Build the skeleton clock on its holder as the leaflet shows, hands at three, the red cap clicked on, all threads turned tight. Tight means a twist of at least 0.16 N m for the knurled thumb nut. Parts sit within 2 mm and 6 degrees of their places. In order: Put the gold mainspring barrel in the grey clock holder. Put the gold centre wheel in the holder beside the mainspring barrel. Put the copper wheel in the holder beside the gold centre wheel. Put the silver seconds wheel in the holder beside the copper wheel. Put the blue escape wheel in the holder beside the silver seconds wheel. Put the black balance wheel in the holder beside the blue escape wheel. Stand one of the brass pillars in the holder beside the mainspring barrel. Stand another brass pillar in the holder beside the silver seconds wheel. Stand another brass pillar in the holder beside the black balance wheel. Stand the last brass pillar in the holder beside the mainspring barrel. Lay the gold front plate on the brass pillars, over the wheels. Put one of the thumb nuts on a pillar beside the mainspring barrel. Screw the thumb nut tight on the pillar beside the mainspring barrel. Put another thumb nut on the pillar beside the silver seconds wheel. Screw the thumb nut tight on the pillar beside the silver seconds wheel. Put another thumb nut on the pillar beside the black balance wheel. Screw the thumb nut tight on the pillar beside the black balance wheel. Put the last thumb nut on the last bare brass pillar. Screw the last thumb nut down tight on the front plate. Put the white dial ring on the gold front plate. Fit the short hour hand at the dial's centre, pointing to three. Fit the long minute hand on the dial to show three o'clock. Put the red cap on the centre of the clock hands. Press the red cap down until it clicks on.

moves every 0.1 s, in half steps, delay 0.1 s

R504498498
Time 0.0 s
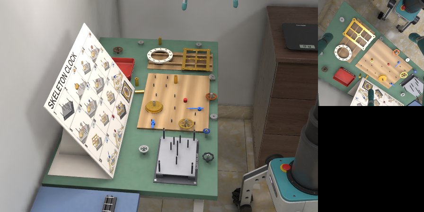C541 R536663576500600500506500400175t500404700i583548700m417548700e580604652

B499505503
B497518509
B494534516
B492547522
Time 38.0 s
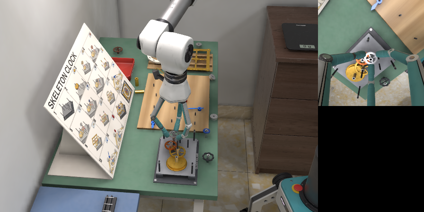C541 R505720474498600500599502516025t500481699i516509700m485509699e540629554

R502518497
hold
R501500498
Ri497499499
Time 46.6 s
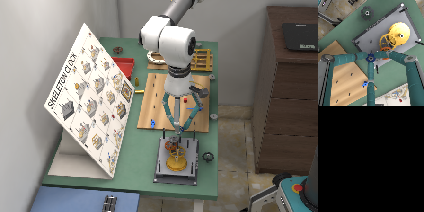C541 R510716476503600500405503469017t500485699i513507699m487507699e540635558

R503530499
R503532499e500514500
R501528498e499512497
R501518498m502500500
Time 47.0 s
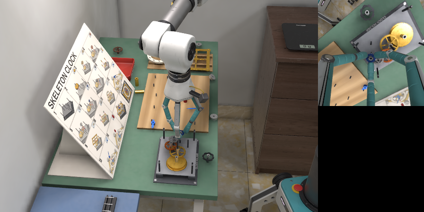C541 R510721476503600500405503469017t500485699i513507699m487507699e540637558

hold
hold
Rm503499499
hold
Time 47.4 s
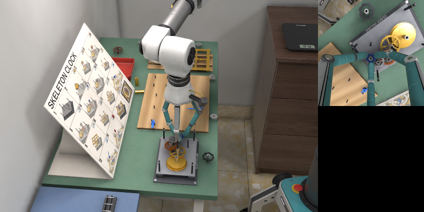C541 R510723476503600500405503469017t500485699i513507699m487508700e540638558

Rm502498499
hold
Rt500501500i499500500m501499500
Rt500499500i501500500m500501500
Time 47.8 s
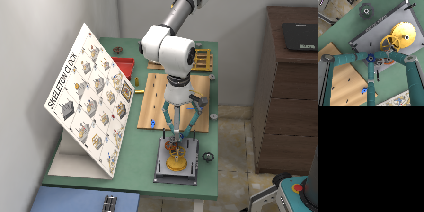C541 R510723476503600500405503469017t500485699i513507699m487507699e540638558

Ri501501500m499501500
Rt500498500i502501500m498502500
Rt500497500i503502500m498502500
Rt500496500i505503500m496502500
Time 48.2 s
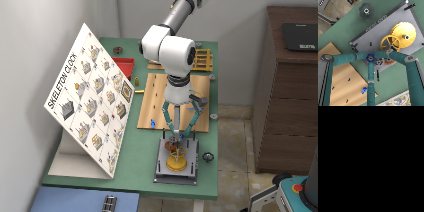C541 R510723476503600500405503469019t500484699i513507699m486508699e540638558

Rt500491500i511507500m492504500
Rt500491500i515509500m491505500
Ri516510501
Ri517510502
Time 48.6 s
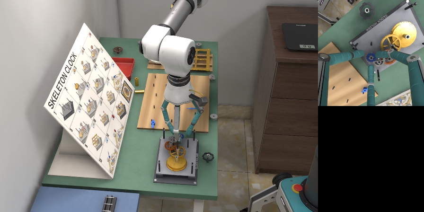C541 R510723477503600500405503469033t500474699i515509698m479512700e540638558

Rt500499500i517509502
Ri518509502
R504488490i518509502
R505476489i519510502
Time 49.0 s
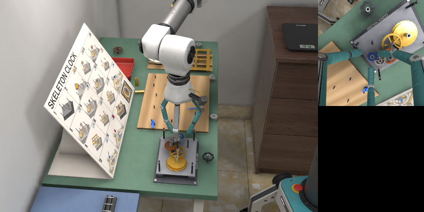C541 R510723477503600500405502469040t500472699i519512698m476514700e540638559

R512460481500504500500i520510503
R525450475502510501500i517505502
R550460460502524501500i512500501
R575478443501538503500i511497501
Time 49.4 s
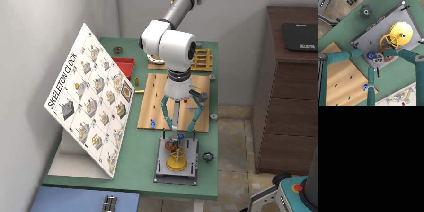C541 R510718476502600500404502471049t500472699i528523700m476514700e540635558

R590508431501550503500i508498501
R591530432501554503500i491495499
R577544444501546503500i487495499
R556546462502532501500i488496499
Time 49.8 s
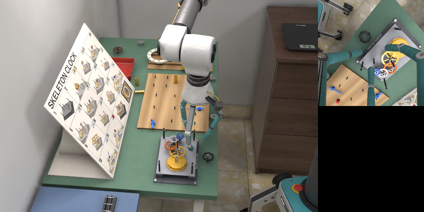C541 R523718466501600500400501495053t500472699i537518701m476514700e540634552

R532534478500518500500
R515518491500508500500
hold
hold
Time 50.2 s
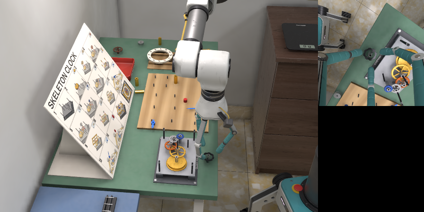C541 R530724461500600500400500510045t500472699i525514700m476514700e540636548

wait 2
R503508499
R503516502
R505526503
R503528502
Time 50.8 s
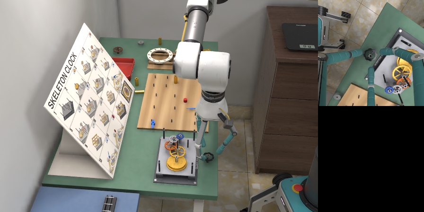C541 R530725461500600500400500510044t500472699i525514700m476514700e540637548

R503526499
R503520499
R504512498
hold
